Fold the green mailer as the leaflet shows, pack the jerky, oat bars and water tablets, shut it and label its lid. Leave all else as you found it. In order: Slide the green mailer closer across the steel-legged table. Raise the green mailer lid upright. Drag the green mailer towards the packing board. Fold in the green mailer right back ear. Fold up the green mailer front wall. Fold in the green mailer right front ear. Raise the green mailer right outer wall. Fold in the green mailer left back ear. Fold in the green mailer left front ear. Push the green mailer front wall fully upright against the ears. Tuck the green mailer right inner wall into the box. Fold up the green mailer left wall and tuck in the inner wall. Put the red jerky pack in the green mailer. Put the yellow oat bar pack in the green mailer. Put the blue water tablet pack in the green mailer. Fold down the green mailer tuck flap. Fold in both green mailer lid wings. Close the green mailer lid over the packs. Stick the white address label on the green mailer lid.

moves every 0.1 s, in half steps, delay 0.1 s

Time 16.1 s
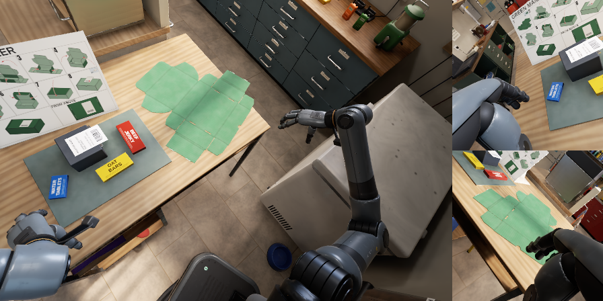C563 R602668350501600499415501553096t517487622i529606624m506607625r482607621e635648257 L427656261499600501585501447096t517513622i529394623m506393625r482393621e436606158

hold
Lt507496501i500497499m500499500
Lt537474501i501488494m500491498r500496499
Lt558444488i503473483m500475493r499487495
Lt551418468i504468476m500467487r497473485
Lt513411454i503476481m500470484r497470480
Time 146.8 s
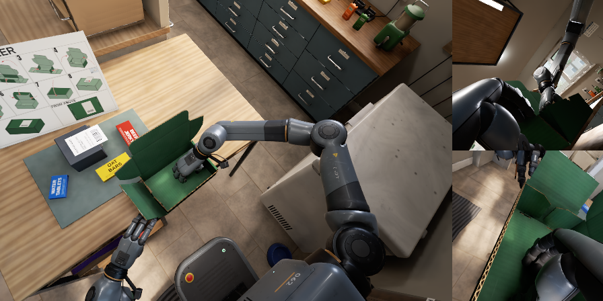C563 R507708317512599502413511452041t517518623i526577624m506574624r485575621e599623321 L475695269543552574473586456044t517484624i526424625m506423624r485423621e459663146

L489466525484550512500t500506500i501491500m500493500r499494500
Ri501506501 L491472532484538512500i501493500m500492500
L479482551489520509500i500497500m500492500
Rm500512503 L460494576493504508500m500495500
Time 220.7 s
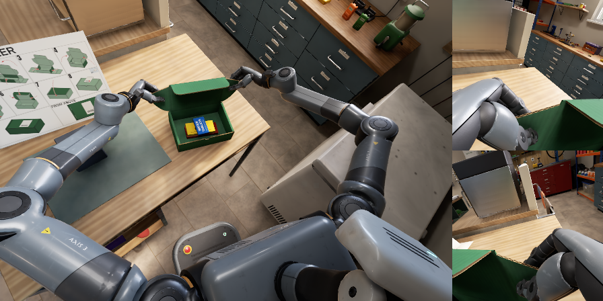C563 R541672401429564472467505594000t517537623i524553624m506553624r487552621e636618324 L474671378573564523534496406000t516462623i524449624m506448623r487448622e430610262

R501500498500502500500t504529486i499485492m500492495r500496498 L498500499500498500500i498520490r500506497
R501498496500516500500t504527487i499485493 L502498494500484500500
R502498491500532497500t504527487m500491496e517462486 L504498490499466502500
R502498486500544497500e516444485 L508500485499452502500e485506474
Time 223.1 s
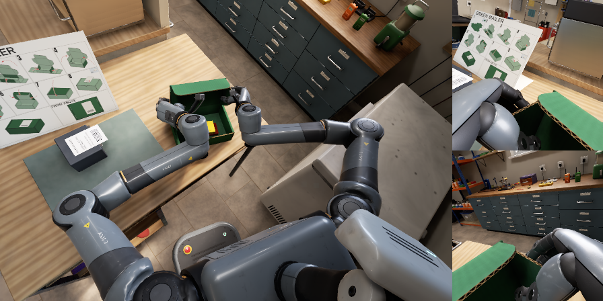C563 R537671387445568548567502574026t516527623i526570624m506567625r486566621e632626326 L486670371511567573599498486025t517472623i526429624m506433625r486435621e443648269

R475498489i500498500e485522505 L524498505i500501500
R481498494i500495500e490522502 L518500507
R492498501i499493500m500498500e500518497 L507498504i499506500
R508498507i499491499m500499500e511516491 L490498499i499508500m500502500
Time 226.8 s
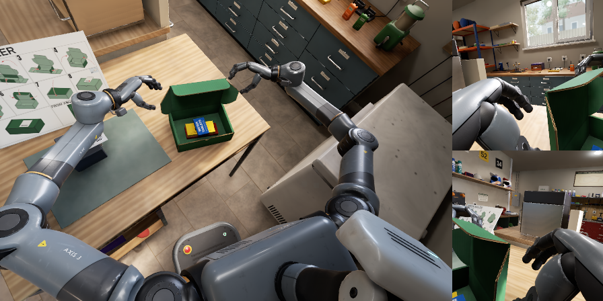C563 R547667401438574475430462560056t517510624i527582625m506583625r484583621e634634323 L469665374564574521485539409056t517490624i527417624m506417625r484417621e428622257

R479506490494502498500 L515508513494502498500
R472506486496502499500m500501500 L522506517494502498500
R468504485496502499500t500499500 L530504518t500501500
R466502484 L539500513
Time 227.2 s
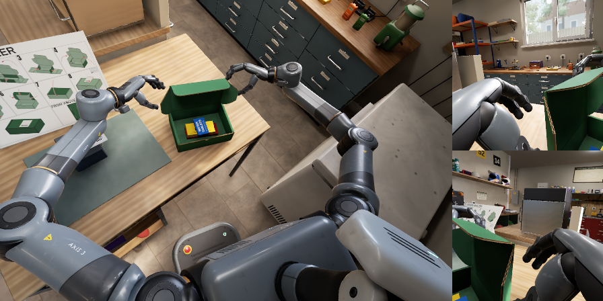C563 R542668399438574473430465562058t517510624i527584625m506585625r484584621e634634324 L473667377565574517484536408058t517490624i527416624m506416625r484416621e430622262

R465498483t500501500i500499500m500499500r500499500 L546500508t500499500i500501500r500501500
R465500483t500505500 L544500507m500501500
R469500484t501510500i500496500m500497500r500498500 L536500507t501497500i500502500m500502500r500502500
R475500483503500500500t502518498i499492499m500495499r500498500 L531500501t501495500i500503500
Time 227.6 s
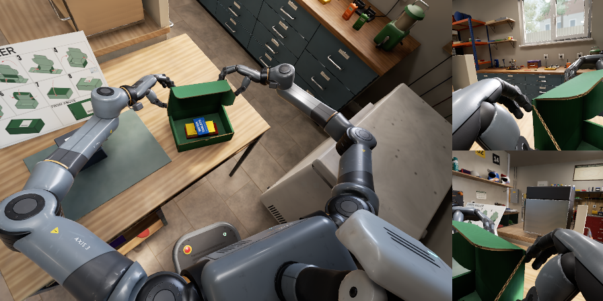C563 R535668395439574473430465563057t516510624i527583625m506584625r484584621e633634324 L482667379565574517484536408058t516491624i527416624m506416625r484416621e432623265

R484502478509500502500t502518498i499491499m500495499 L528502490507500501500t501488499i500506500m500503499r500502500
R500506460529500512500t501497500i500501500m500501500 L526508467529500509500t502485499i499508500m500504499r501506500
R515512444548500518500m500501501r500498500e557568435 L523514446549500516500t502493500i500503500m500502500
R520518441548500518500t501489501 L517518441549500516500t501504500i500498500r500500499
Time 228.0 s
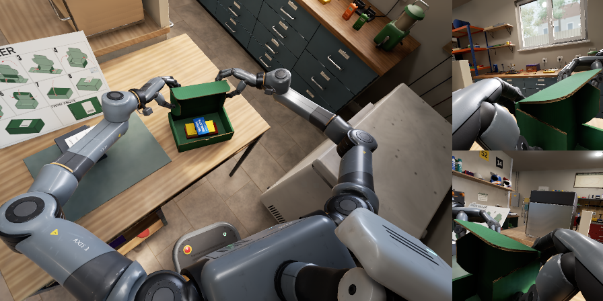C563 R533670389435574484432453556045t516518623i527579625m506581624r484582621e640641317 L488668375561574527481547414044t516482623i526423625m506420624r484420621e429633256

R519526450541500514500m500499500r500498500 L512524450542500513500r500498500
R514532462535500512500i500499500 L512530462536500510500t501507500r500498500
R513534469530502511500t501506500i500498500r500495500 L509534468532500509500m500501500
R514534472529500512500t501516498i499493499m500497499 L507534471529500509500t501499500r500502500
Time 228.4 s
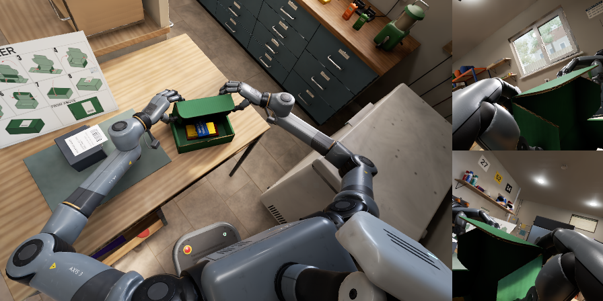C563 R536674381428570504437434541056t517510624i527582625m506580625r484580621e644653307 L490672366555569547476567430052t516488623i527419625m506420625r484420621e430649244

R515536473528500511500t501525496i499487499m500494499 L504536471529498509500t501492500i500503500m500502500r500505500
R513532482525500508500t501526495i499484498m500493499 L501532477525498508500t501490500i500504500
R511524488519500506500t501512498i499489499m500497500 L498524485519500506500t500492500
R507514495t501503500i499489499m500495500r501494500 L498512493t500494500i500505500m500501500r500503500
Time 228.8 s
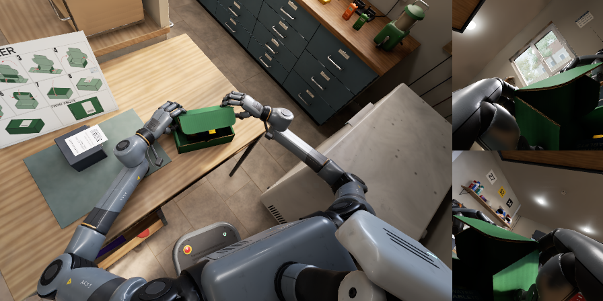C563 R539680376423562517443422526032t517528622i526578625m506575624r485576621e643666296 L491679361550562561471578445047t517485623i527420625m506421625r485424621e438665235

Rt500498501i499492499r501493500 Lm500502500r500503500
R500504500500500500500t500497501i500494499m500497500r501493500 Lt501496500i500504500m500503500r500503500
Rt499496501 Lt501495500i500503500r500503500
Rt499496501i500497500m500501501 Lm500502500
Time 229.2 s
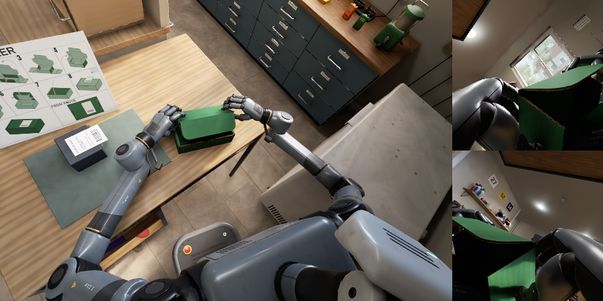C563 R539681375422560520444420523029t517527622i526574624m506571624r485569621e642668293 L491680360549560563470580448041t516482624i526424625m506424625r485427621e440668233

Rt500496501i500498500 Lt501497500r500502500
Lt500498500i500501500
Rt501498500i500499500m500501500 Lt500499500
Rt501498500
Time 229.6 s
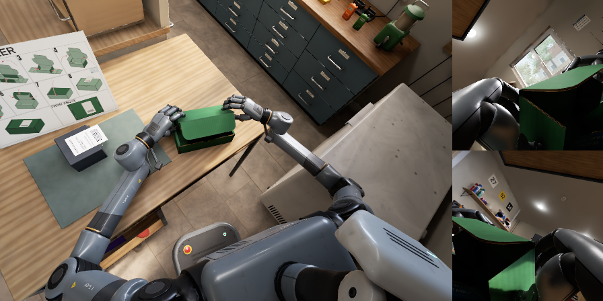C563 R539681375422560520444420523033t515523623i526574625m506572625r486568621e642668293 L491680360549560563470580448039t516481624i526425625m506425624r485429621e440668233

Lt500499500
R500502500 Li500500499m500499500
hold
Lt501499500
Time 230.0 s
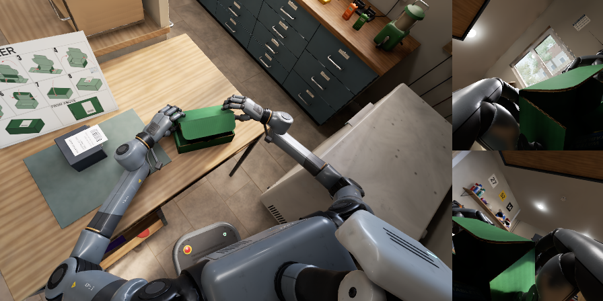C563 R539681375423560519444420523036t515522623i526575625m506572624r486568621e642668293 L491680360550560563470580448040t516481624i526425624m506425624r485430621e440668233

Li500500501
Re506490505
Rt501499501e517472514
Re521462518
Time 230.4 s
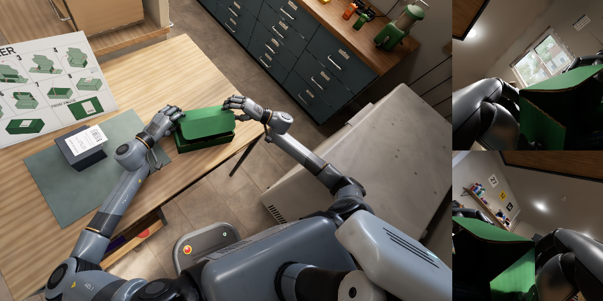C563 R540681375423560519444420523036t515521623i526575625m506572624r486568621e644665295 L491680360549560563470580448041t516481624i526424625m506424625r485430621e440667233

Re520462520
R497500500e518460521
Re517460520
Re514460520 Lt501500500
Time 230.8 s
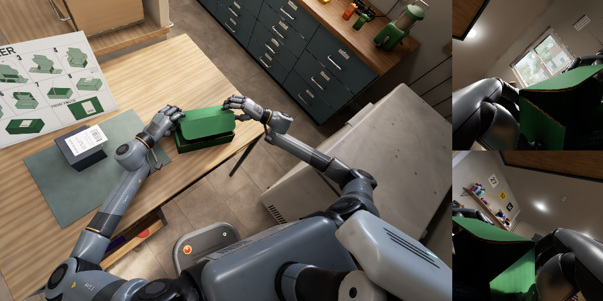C563 R540681375423560519444421523037t515520624i526575625m506572624r486568621e648656299 L491680360549560563470580448041t516481624i526424625m506424625r485430621e440667233

Re511460520
R498502499e509458521
R502498501i500499500e507464517
R508492509t499500500i500499500e504476511
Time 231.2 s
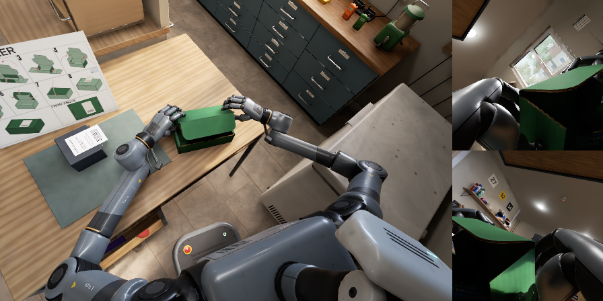C563 R540681376423560520444421523037t516520624i526575625m506572624r486568621e650647303 L491680360549560563470580448041t516482624i526424625m506424625r485430621e440667233

R517480514t500499500i500501500m500501500r500501500e505478507
R527464521t500498500i500502500m500502500r500502500e510466506
R528452517t501495500i501505500m500505500r499508500
R519450506498502496500t501490500i501510500m500510500r499515500
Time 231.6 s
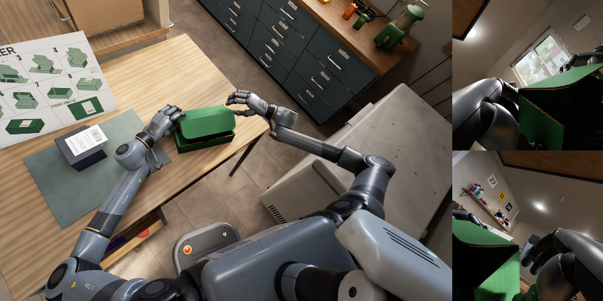C563 R545674379423560519444421523042t516518624i526577625m506575624r485570621e653640305 L491680360550560563470580448042t517482624i526423625m506424625r485430621e440667233

R508450488490510484500t501486500i501514500m500515500r498517500
R496450465478520467500t501484500i502516500m500517500r498519500
R487454448472526457500i501510500
R482460445471528454500
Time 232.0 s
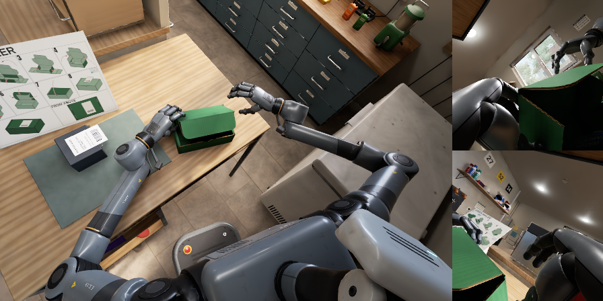C563 R545664373440578519433439542076t517501624i528594625m506593625r483592621e658625301 L491680360550560563470580448042t517482624i526423625m506424625r485430621e440667233

R475468452470530452500e488414516
R468476461471528451500e474454539
R453494472470526450500
R428516488468528451500
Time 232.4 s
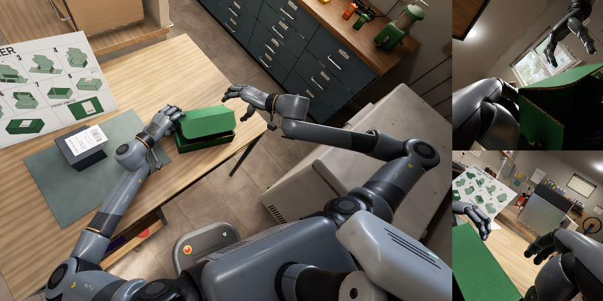C563 R540659364471595510429471564079t517499624i528595625m506594625r483594621e656614305 L491680360549560563470580448042t517482624i526423625m506424625r485430621e440667233

R419534496473526455500
R430546492478522462500
R454548486487516473500r500499500
R481538486495508485500t500506500i500497500m500498500
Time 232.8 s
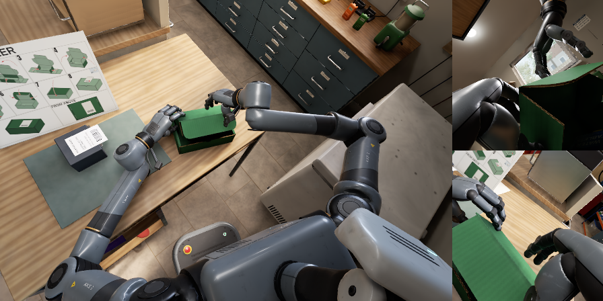C563 R525669361504600492440508579079t517499624i528595625m506594625r483594621e628625328 L490681360550560563470580448042t517482624i526423625m506424625r485430621e440667233

R494526492497504495500t500501500i500499500r500498500
R498514499t500503500m500496500r500497500
R499510502t500503500i500497500m500499500r500495500 L497496500t500499500i500500499
Rt500505500m500499500 L489492501i500499500
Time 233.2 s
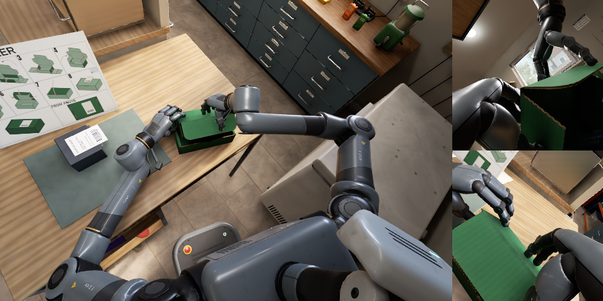C563 R524672360506599491441511580075t517502624i528594625m506592625r483592621e626626329 L491680360549560563470580448042t516483624i526424625m506424625r485430621e440667233

R502506501503500503500t500505500i500495500m500499500r500496500 L479480503t501500500i500497500m500499500r500499500
R503510500512500508500t500505500i500495500m500497500r500496500 L472464502t501501500i500497501m500498500r500498500
R503514500521500516500t500505500i500495500 L467456498500498500500t500493500i499506500m500505500r500501500
R503518497527500521500t500505500i500495501m500497500r500497500 L464458495500494500500t500493500i499506500m500505500
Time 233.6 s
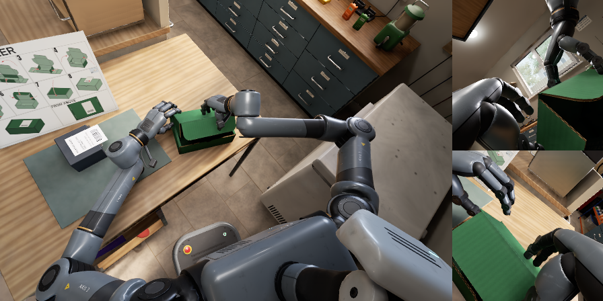C563 R524674361500600500441500581067t517507624i527590624m506589625r484586621e629629327 L485674360549560563470580448043t517482624i526423625m506424625r485429621e436662233

R505522494530500521500t501505500i500495501m500497500r500497500e539528473 L463466491499480502500i499507499m500505500
R506528490530500521500t501505500m500497500r500497500 L461470487496458505500t500497499m500501500
R505530486527500521500i500496500m500497500r500497500 L459474483496442505500t501490497i499507498m500503499
R506530484525500520500t500505500m500497500r500497500 L459478480496436505500t500498499i500501500m500501500
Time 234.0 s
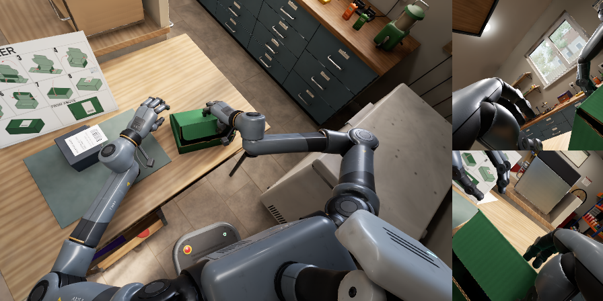C563 R524678359485596521443474578060t517510624i527586625m506586625r484583621e636636321 L476667358529562573484578440028t517474623i526430624m506429624r485430621e436665223

R508534485525500520500i500496500r500497500 L458484482496436505500t500493499i500503500m500502500e547552467
R506536487524498518500t500504500i500495500m500498500 L456492480495438503500t500490498i500505499m500503499e548548481
R503534487519498514500t500504500i500494500m500498500r500498500 L455498482495438503500t499504501i500499500m500501500
R504528490512500511500m500498500r500498500 L458502484493438502500
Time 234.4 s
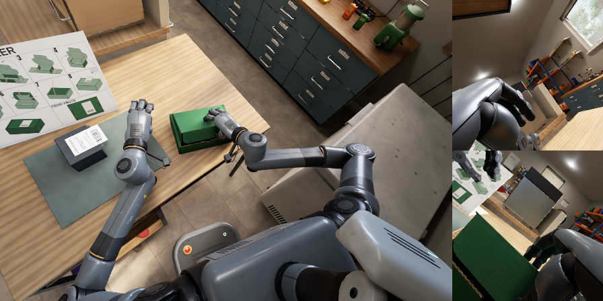C563 R525685357473589537448454572056t517512624i527585625m506584625r484580621e641646314 L465664353492565575512576436016t517466622i525435624m506432624r485431621e447676219

R502520494505500504500m500498500r500498500 L455502487493438502500i500496501
R501512496497498497500t501504500i500494500m500498500 L455502490493438502500t500504501e553536543
R500506497494498495500 L454506492494438500500e549528553
Rm500497500r500499500 L453510493493438499500e551522560
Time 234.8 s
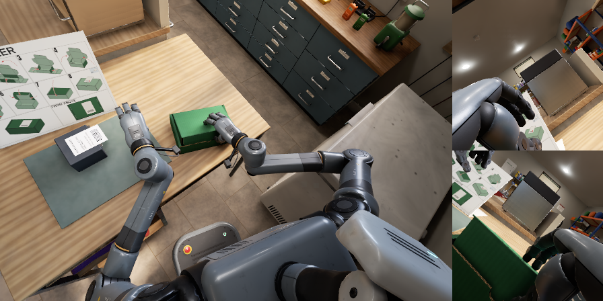C563 R525687356472589537448454571053t517514624i527584625m506583625r485578621e641648313 L453665350460568561541573445028t516475624i526431624m506431624r485431621e459683227

R500502500498500499500t500504499i500494499r500498500 L451522492493436499500e548516563
L453534490493436499500e545510564
L458538493494442498500e539504558
R500500500t499503500i500496500 L469532496496456499500
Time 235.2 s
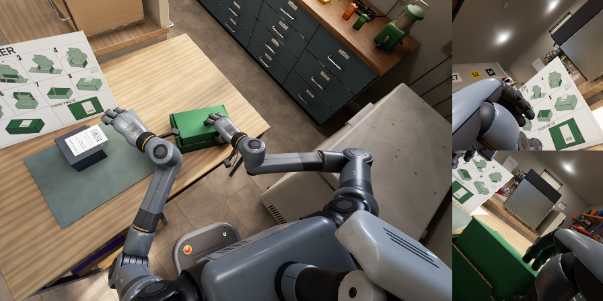C563 R525687356473589537448454572051t517515623i527582624m506582625r485576621e641648313 L442671347439571534563570466028t517475624i526431624m506431624r485431621e468686240

L481522497497472500500
hold
Ri500497500 L498502499
Rt499501500i500498500 L500500500500500500500
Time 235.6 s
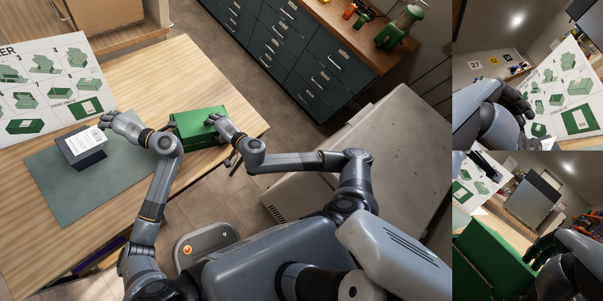C563 R525687356473589537448454572051t517515624i527582625m506581625r485576621e641648313 L439674346435572526567570474028t517475624i526431624m506431624r485431621e470685243

Rt499500500m500499500
R501502498498500499500i500499500
R504504495497498497500t500501500i500499500m500501500
R505504494495498496500t500499500i500501500m500501500r500501500
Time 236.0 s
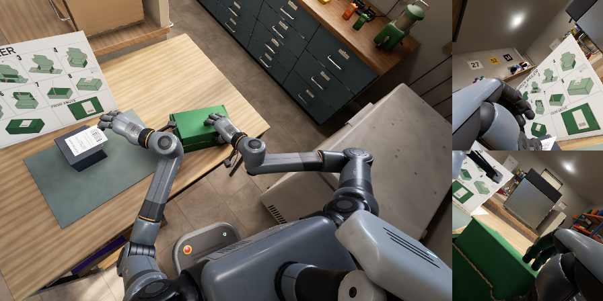C563 R525687355473589536447455572052t517514624i527583625m506583625r485576621e641647313 L439674346435572526567570474028t517475624i526431624m506431624r485431621e470685243

R508506491492498493500t500498500i500501500m500501500r500502500
R509506489488498492500t500498500
R508504491487500491500t500498500i500499500m500500499r500502500
R504504493484500488500t500493500i500504500m500504500r499508500
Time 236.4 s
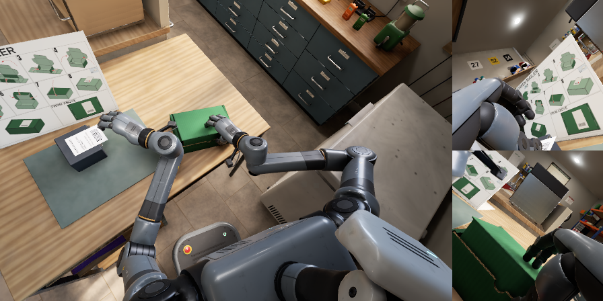C563 R527688353478593529444464575057t517513624i527586625m506586625r485578621e642644314 L439674346435572526567570474028t517475624i526431624m506431624r485431621e470685243

R502506494483500486500t500490500i501509500m500508499r499513500e489474522
R502506494483500486500t500493500i501506500m500505500r499509500
R501508496482500487500t500494500i501507500m500506500r499507500
R501514496484500488500i500505500
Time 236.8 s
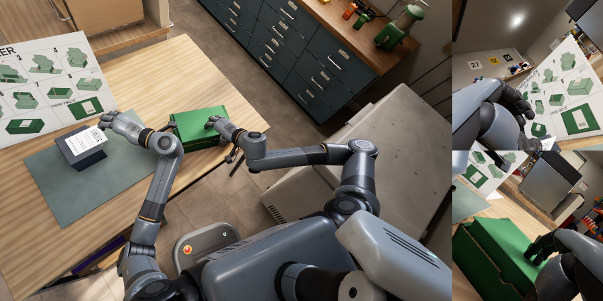C563 R528690352487598517442479578073t517504624i528594625m506593624r484590621e639640318 L439674346435572526567570474028t517475624i526431624m506431624r485431621e470686243

R500518497488500492500i500503500m500503500
R500518500494500495500i500497500m500501500
R500516500i500495500
R501508498498500499500
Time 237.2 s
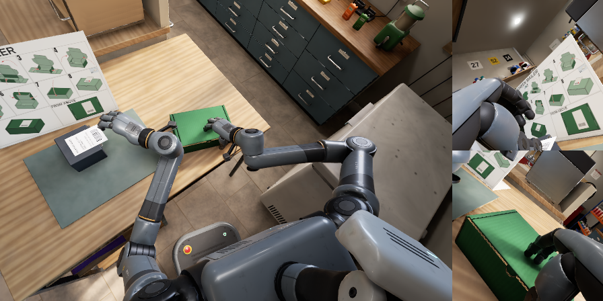C563 R528693351492599512441486579077t517502624i528594625m506595624r483592621e637640319 L439674346435572526567570474028t517475624i526431624m506431624r485431621e470686243

R500498497m500499501
R500482497t500505500i500495500m500494501r500495500
R500464500500498500500t500510500i499490500m500488500r501490500
R505458515500484500500t500511500i499488500m500488500r501489500
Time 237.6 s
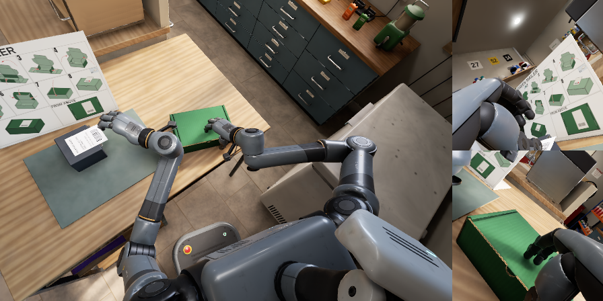C563 R528690350492599511440486579067t517506624i527588625m506590625r484587621e638638320 L439674346435572526567570474028t517475624i526431624m506431624r485431621e470686243

R517464539498466499500t500510500i499488500m500488500r501489500
R526472552498452499500t500510500i499488500m500488500r501488500
R530476560498442499500t500509500i499488500m500488500r501488500
R528478559500442500500t500509500i499488500m500488500r501487500
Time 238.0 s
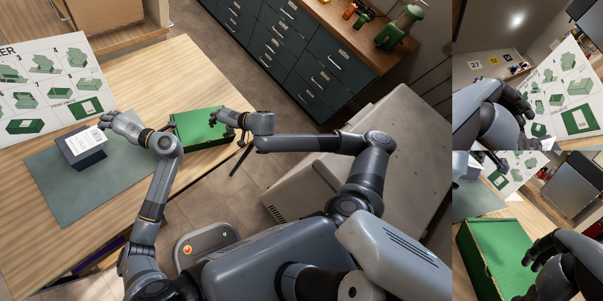C563 R533684360491599506417489555039t517518624i526572625m506575625r485572621e643624319 L439674346435572526567570474028t517475624i526431624m506431624r485431621e470686243

R525482554500448500500t500510500m500488500r501494500
R523486549501454498500t500511500i499494500m500494500r501494500
R522488548501454498500t500504500i500496500m500495500
R523488547500450497500t500504500e475516523
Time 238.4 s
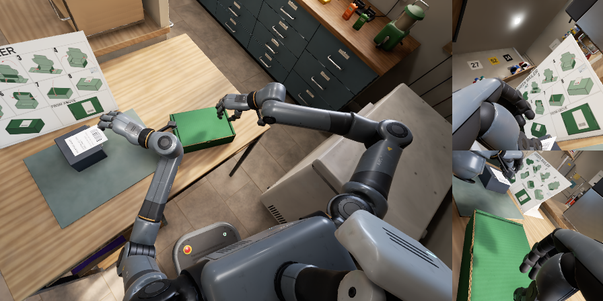C563 R539680372490599503403489521019t517529624i525563625m506564625r486564621e641615321 L439674346435572526567570474028t517475624i526431624m506431624r485431621e470686243

R520488541498450499500t500504499i500497499m500497499
R517492536497458500500t500502500i500499500m500499500
R510494528500470500500t500502500i500501500
R505496512501484498500i500501500
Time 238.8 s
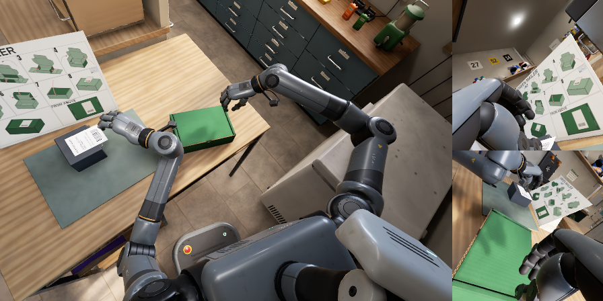C563 R542678380489599498401489490015t517531624i525561625m506562625r486563621e634620326 L439674346435572526567570474028t517475624i526431624m506431624r485431621e470686243

hold
hold
hold
L490538496503500508500
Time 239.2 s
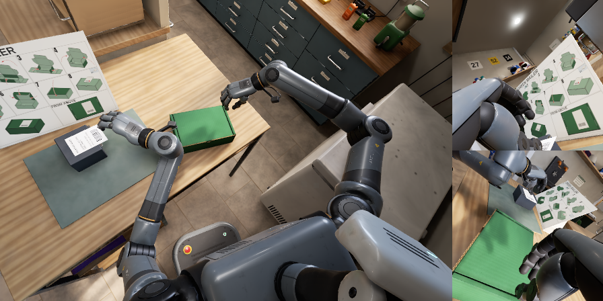C563 R543678380490599499401490488014t517532624i525562624m506562625r486563621e634621326 L439674346435572526567570474028t517475624i526431624m506431624r485431621e470686243

L477574493507498519500
R498500499 L462578488509498521500
L455562487507500517500
L455538490504502511500
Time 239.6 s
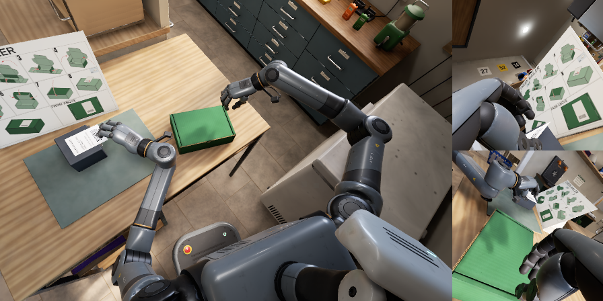C563 R543678380490599499401490488014t517532624i525562624m506562625r486563621e634620326 L432688345426561529557579478028t517475624i526431624m506431624r485431621e467686237

L461518493
L474504496
L487500497
hold
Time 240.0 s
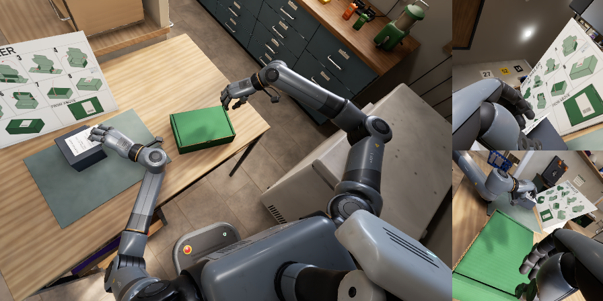C563 R543678380490599499401490488014t517532624i525562624m506562625r486563621e634620326 L426691343425559529555581478028t517475624i526431624m506431624r485431621e464685234

hold
Lt500496500i500502500m500502500r500503500
Lt500494500i500504500m500504500r500505500
Lt500494500i500504500m500504500r500505500
Lt500495500i500504500m500504500r500505500
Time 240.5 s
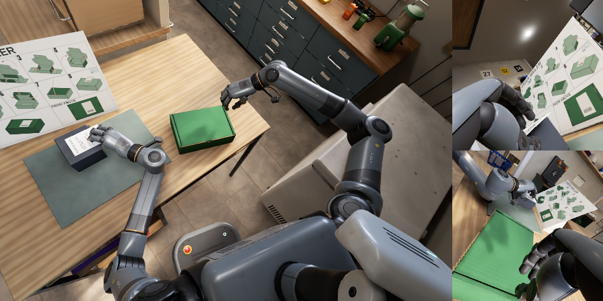C563 R543678380490599499401490488014t517532624i525562624m506562625r486563621e634620326 L426690343425559529555581478020t517471624i525434625m506434624r486435621e464685234

Lt500495500i500504500m500504500r500505500
Lt500495500i500504500m500504500r500505500
Lt500495500i500505500m500504500r500505500
Lt500495500i500505500m500505500r500505500
